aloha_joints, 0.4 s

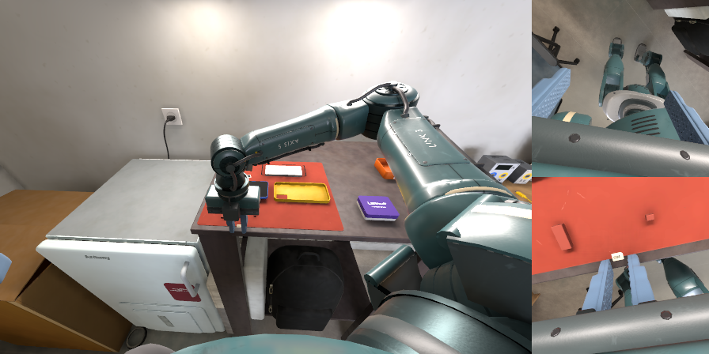R joints 102 40 -107 115 -86 78 -73, 397 -136 10, 0 0 -100, -54 -84 0, 19. L joints 146 44 -95 121 -38 98 -101, 250 144 278, 0 0 -100, 0 -100 0, 110. Torso joints 480. Base. Head -30 38. Camera 104 -44 399, 68 -40 -61, -51 -86 0
[2.553, 0.773, -1.662, 2.119, -0.658, 1.711, -1.761, 1.00, 1.784, 0.692, -1.868, 2.016, -1.492, 1.358, -1.275, 0.17, 0.480, 0.000, 0.000, 0.000, -0.530, 0.655]

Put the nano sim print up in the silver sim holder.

[2.553, 0.773, -1.662, 2.119, -0.658, 1.711, -1.761, 1.00, 1.784, 0.692, -1.868, 2.016, -1.492, 1.358, -1.275, 0.08, 0.480, 0.000, 0.000, 0.000, -0.529, 0.655]
